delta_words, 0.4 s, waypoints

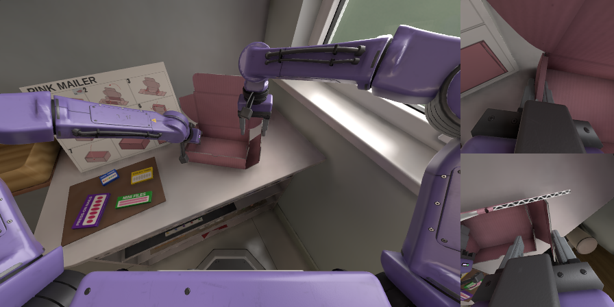R 79 362 388, 7 100 -2, 98 -8 -18, 61. L -147 474 448, 9 83 54, 99 0 -17, 14. Base. Head 0 52. Camera 499, 0 78 62, 100 0 0

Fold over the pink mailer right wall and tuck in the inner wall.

R right 5 down 5 tipaway 1 tipleft 1 close 1 L left 1 down 10 away 1 tipaway 1 close 3 B500500500
